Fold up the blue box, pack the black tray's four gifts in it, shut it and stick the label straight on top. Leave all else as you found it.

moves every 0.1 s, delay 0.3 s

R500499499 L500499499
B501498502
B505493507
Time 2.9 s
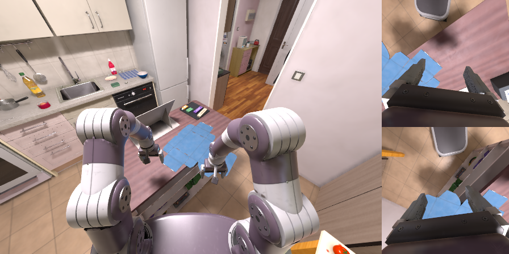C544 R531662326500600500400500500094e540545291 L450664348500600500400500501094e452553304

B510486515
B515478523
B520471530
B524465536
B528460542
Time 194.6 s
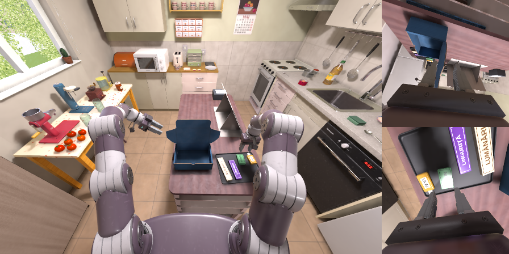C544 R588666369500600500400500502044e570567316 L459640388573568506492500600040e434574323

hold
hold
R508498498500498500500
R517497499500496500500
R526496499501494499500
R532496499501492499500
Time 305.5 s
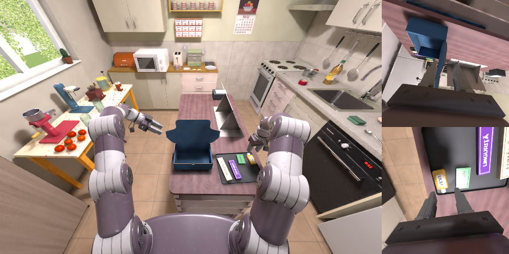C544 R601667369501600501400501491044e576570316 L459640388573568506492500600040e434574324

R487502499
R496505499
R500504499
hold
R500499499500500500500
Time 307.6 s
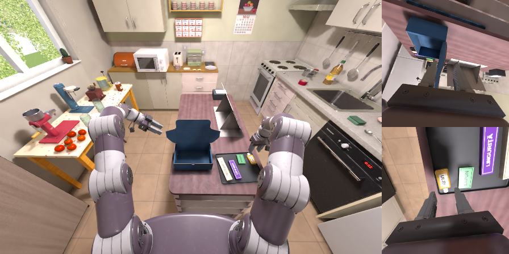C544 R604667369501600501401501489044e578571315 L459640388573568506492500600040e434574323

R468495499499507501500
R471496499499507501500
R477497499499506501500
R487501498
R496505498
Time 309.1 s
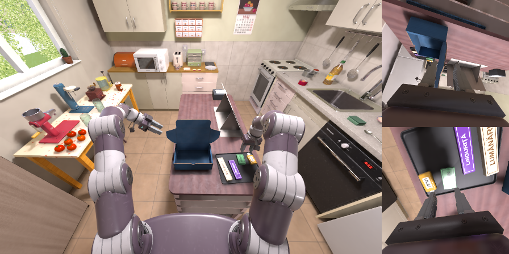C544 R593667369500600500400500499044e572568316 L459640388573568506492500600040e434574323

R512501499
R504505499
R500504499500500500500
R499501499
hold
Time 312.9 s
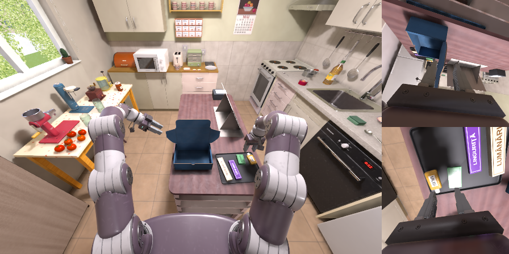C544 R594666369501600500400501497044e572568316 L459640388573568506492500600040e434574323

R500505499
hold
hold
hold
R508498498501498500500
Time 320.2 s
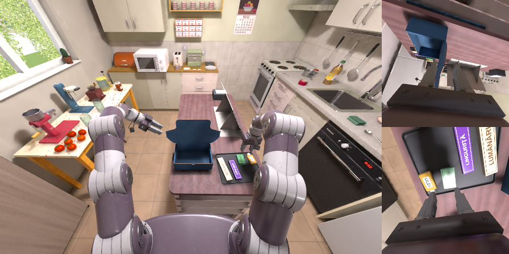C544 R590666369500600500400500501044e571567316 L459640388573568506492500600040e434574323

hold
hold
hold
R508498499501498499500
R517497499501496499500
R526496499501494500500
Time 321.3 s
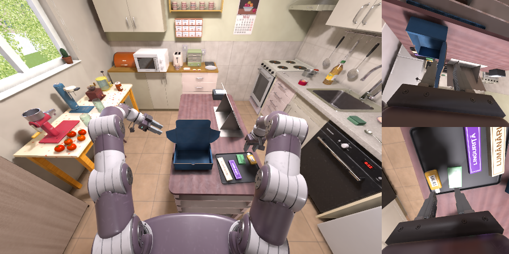C544 R598666369500600501400500494044e575569316 L459640388573568506492500600040e434574323

R500504499
hold
R500499499501500500500
hold
hold
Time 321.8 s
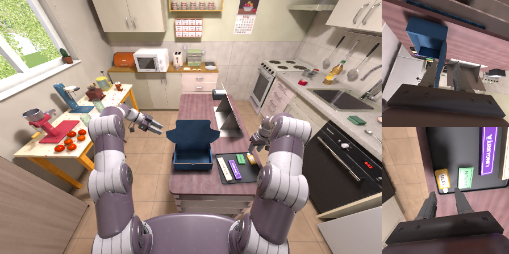C544 R604667369501600501401501489044e578571316 L459640388573568506492500600040e434574323

R491498499500502500500
R482497499499504500500
R473496499499506500500
R468496499499507501500
R470495499499507501500
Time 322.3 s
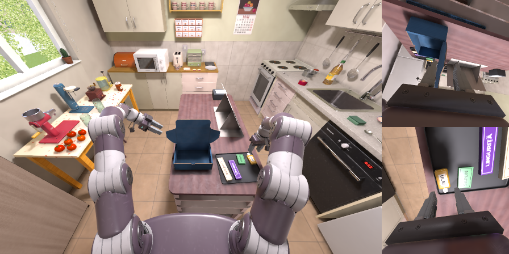C544 R603667369500600501400501490044e577570316 L459640388573568506492500600040e434574323

R477497499499505501500
R488501500500503500500
R496506499
hold
hold
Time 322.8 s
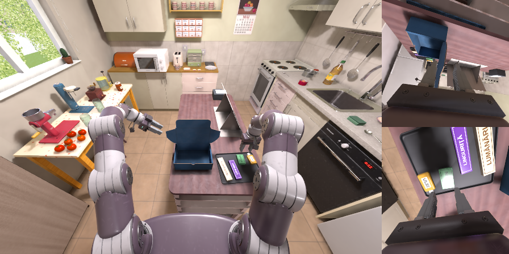C544 R589666369500600500400500501044e570567316 L459640388573568506492500600040e434574323

R500499499
hold
R501500499
R508499499500498500500
R517497499501496500500
R527496499501494500500
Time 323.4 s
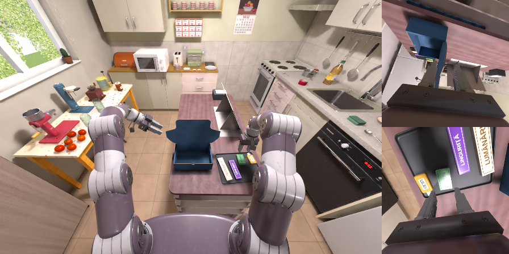C544 R588667369500600500400500502044e569568316 L459640388573568506492500600040e434574323

R532495499501493500500
R529496499501493499500
R523497499501495499500
R513501499
R504505499500499500500
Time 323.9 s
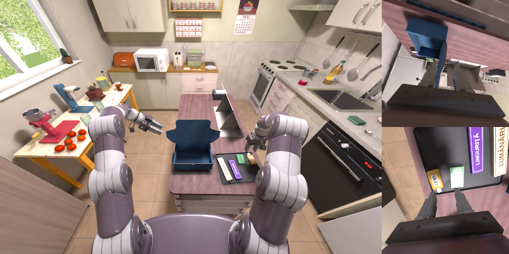C544 R600666369500600501400500493044e575569316 L459640388573568506492500600040e434574323

R500504499
R499501499
hold
hold
R492498499500502500500
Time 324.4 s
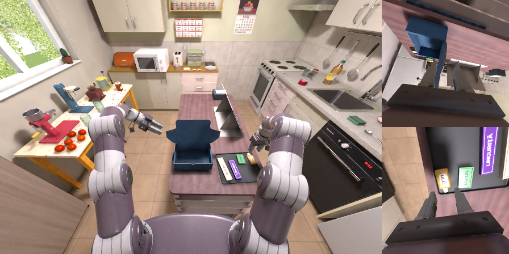C544 R604668369500600501401500489044e578571316 L459640388573568506492500600040e434574323

R482497499500504500500
R473496499500506500500
R468495498499507500500
R470495499499507501500
R477497499499506501500
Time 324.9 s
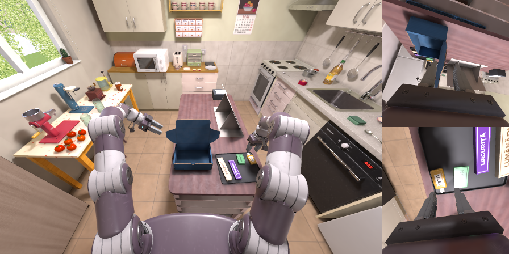C544 R599667369500600501400500493044e576570316 L459640388573568506492500600040e434574323

R488501499
R496506498
hold
hold
R500499499
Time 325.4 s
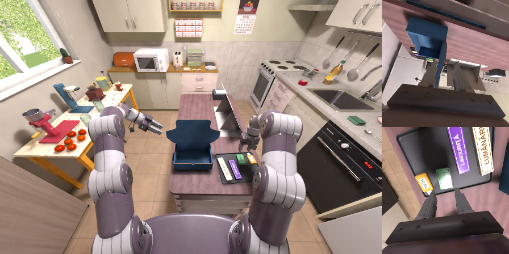C544 R588666369500600500400500503044e569567316 L459640388573568506492500600040e434574323

hold
R502499499
R509498499500498500500
R517497499501496500500
R526496499501494499500
R531495499501493499500
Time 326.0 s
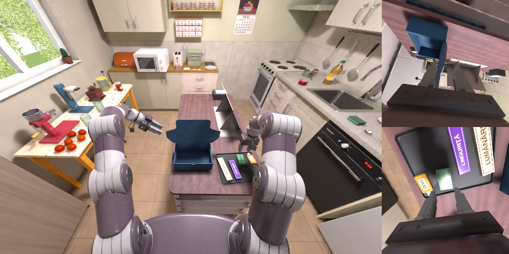C544 R589667369500600500400500502044e570568316 L459640388573568506492500600040e434574323

R529496499501493500500
R523497499501494500500
R513501499
R503505499500499499500
R500504499
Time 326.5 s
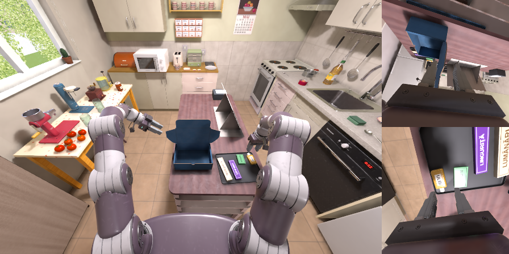C544 R602666369500600501400500491044e576570316 L459640388573568506492500600040e434574323

R499501499
hold
hold
R492498499500502500500
R483497499500504500500
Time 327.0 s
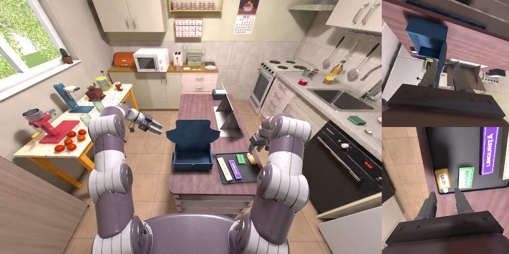C544 R604668369501600501401501489044e578571316 L459640388573568506492500600040e434574323

R473495499500506500500
R468495499499508501500
R470495499499507501500
R477497498499506501500
R488501499
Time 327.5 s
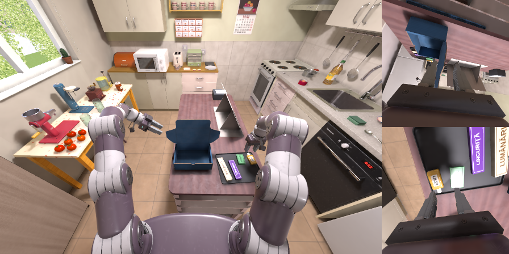C544 R596666369501600501400501496044e574569316 L459640388573568506492500600040e434574323

R496505499
R500505499
hold
hold
hold
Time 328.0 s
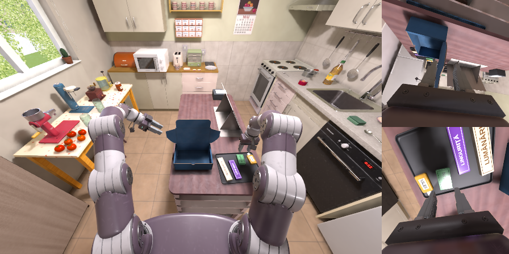C544 R588667369500600500400500503044e569567316 L459640388573568506492500600040e434574323

R508498499500498500500
R517497499501496499500
R526496498501494499500
R530495498501492500500
R528495498501493500500
R522497499501494499500
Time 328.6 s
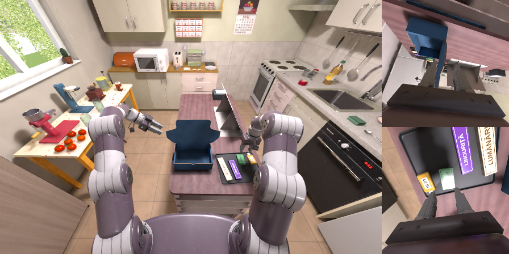C544 R592667369500600500400500500044e571568316 L459640388573568506492500600040e434574323

R513501499
R504505499
hold
R499501499
hold
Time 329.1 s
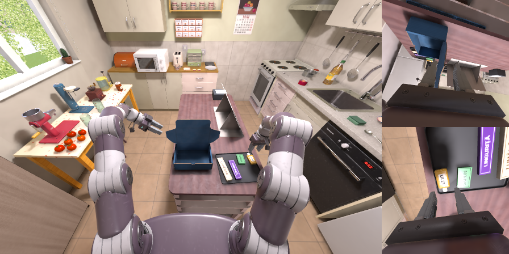C544 R604666368500600501401501489044e577570315 L459640388573568506492500600040e434574323

hold
R492498499500502500500
R483497499500504500500
R473496499499506501500
R469495500499508501500
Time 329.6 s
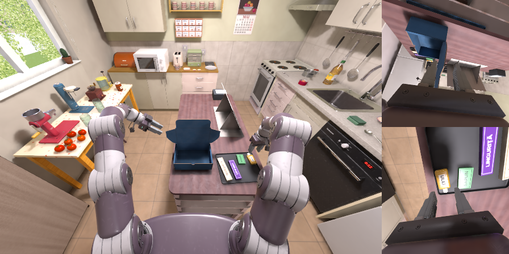C544 R604667368501600501401501489044e577571316 L459640388573568506492500600040e434574323

R471496500499507501500
R477497499499505500500
R487502499500503500500
R496505499
R500504499
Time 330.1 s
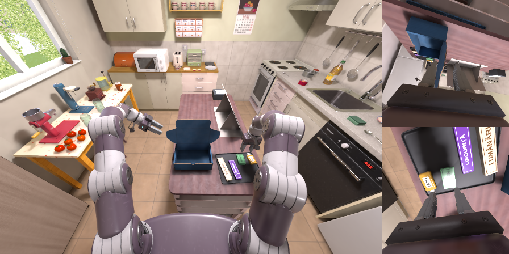C544 R590666369500600500400500501044e571568316 L459640388573568506492500600040e434574323

hold
hold
hold
R508498499500498500500
R517497499500496500500
R527496499501494500500
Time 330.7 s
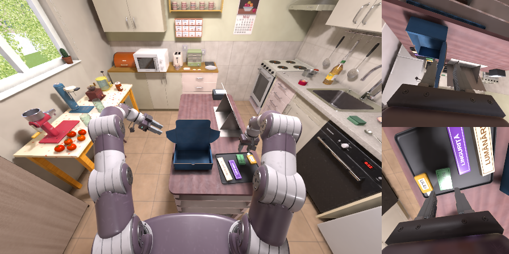C544 R588667369500600500400500503044e569568316 L459640388573568506492500600040e434574323

R532496499501493500500
R529496498501493499500
R522497498501494499500
R512501499
R504505499
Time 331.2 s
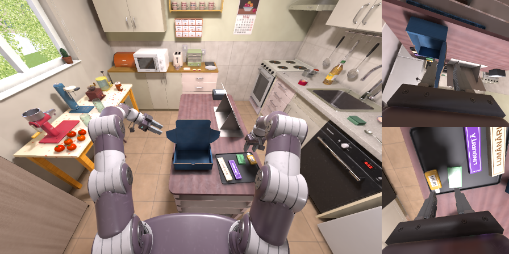C544 R598666369500600501400500494044e575569316 L459640388573568506492500600040e434574323

R500504499
hold
hold
hold
R492498499500502500500
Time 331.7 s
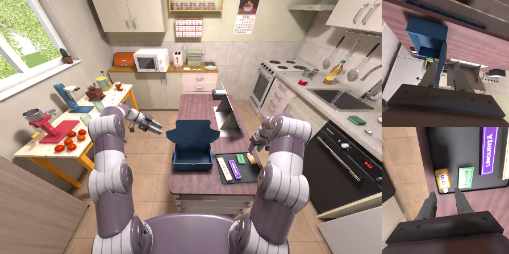C544 R604667369500600501401501489044e578571316 L459640388573568506492500600040e434574323

R483497499499504500500
R473496499499506500500
R468495499499508501500
R470495499499507501500
R477497499500505501500
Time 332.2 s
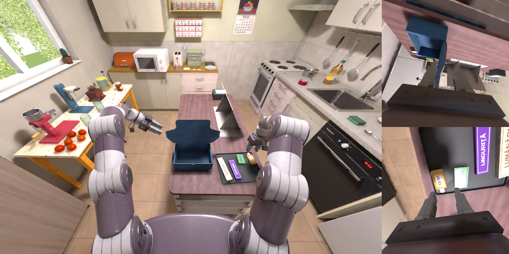C544 R599667369501600501400501493044e576570316 L459640388573568506492500600040e434574323

R488502499500503501500
R497505499
R500504499
hold
hold
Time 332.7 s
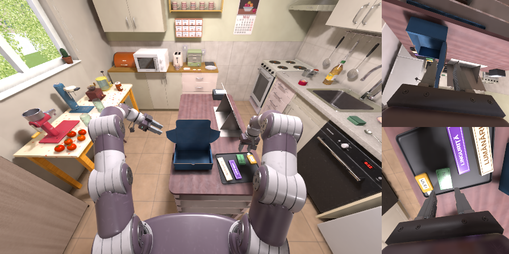C544 R588667369500600500400500503044e569567316 L459640388573568506492500600040e434574324

hold
R508498499500498499500
R517497499501496499500
R526497499501494500500
R531496499501492500500
R529495499501493499500
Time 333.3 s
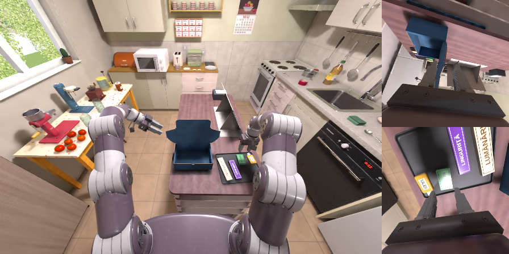C544 R589667369500600500400500502044e570568316 L459640388573568506492500600040e434574323

R522497498501495499500
R512501499501497499500
R504505499
R500504499
R500501499500500500500
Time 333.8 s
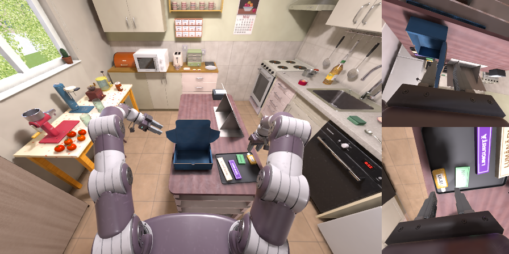C544 R603666369500600501400500490044e577570315 L459640388573568506492500600040e434574323

hold
hold
R491498498500502500500
R482497499499504500500
R473496499499506500500
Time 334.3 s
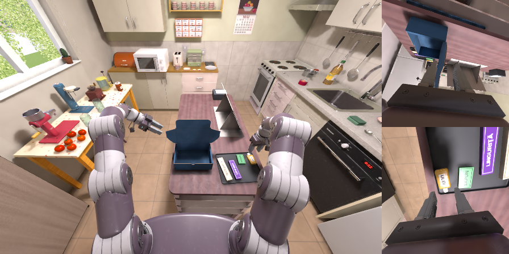C544 R604667369501600502401501489044e578571316 L459640388573568506492500600040e434574323

R469495499499508501500
R471495499499507501500
R477496499500505501500
R487502498500503501500
R496505499
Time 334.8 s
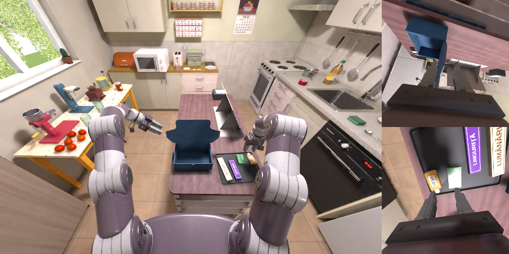C544 R594666369501600500400501498044e572568316 L459640388573568506492500600040e434574323

R500505499
hold
hold
hold
R508498499500498500500
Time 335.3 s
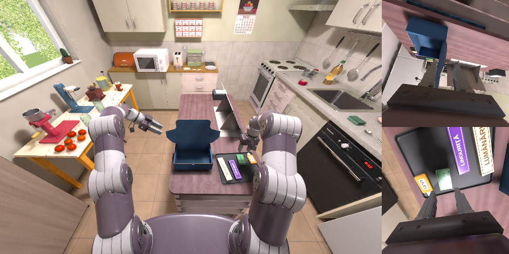C544 R588667369500600500400500503044e569568316 L459640388573568506492500600040e434574323

R517497499500496499500
R526496499501494499500
R531495499501492500500
R529495499501493500500
R522497498501495499500
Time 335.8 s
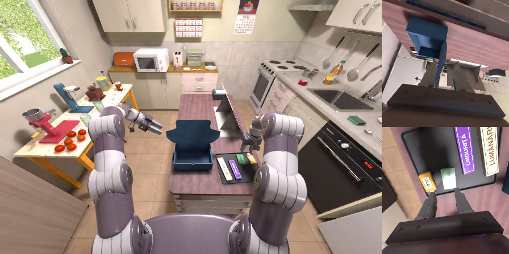C544 R593667369500600500400500499044e571568316 L459640388573568506492500600040e434574323

R512502499501497499500
R504505499
R500504499
hold
hold
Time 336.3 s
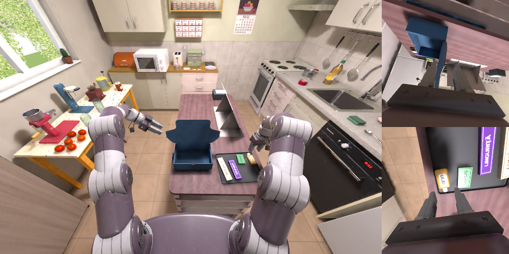C544 R604667369500600501401500489044e577570315 L459640388573568506492500600040e434574324

hold
R492498499500502500500
R483497499499504500500
R473495499499506500500
R468495499499508501500
R471495499499507501500
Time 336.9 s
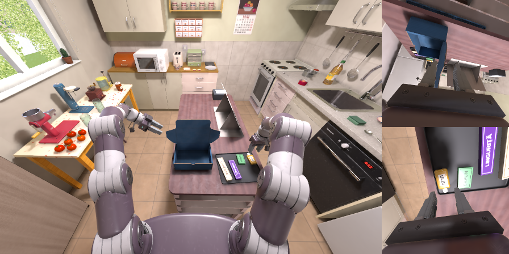C544 R603667369500600502400501490044e577571316 L459640388573568506492500600040e434574323

R478497499500505501500
R488502499500503501500
R496505499
R500504499
hold
